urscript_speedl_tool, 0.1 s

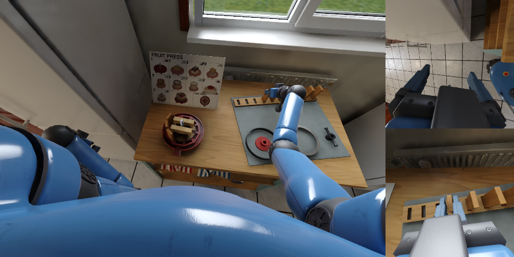R 455 681 617, -7 72 69, 100 0 9, 18. L -476 617 253, -30 92 27, 87 38 -32, 94. Base. Camera 785, 0 88 48, 100 0 0

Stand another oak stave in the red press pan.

speedl(in_tool([0.000, 0.000, 0.000, 0.00, 0.00, 0.00]), a=5) # right
rq_move(255) # right
speedl(in_tool([0.000, 0.000, 0.000, 0.00, 0.00, 0.00]), a=5) # left
rq_move(0) # left
set_base([0.000, 0.000, 0.00])
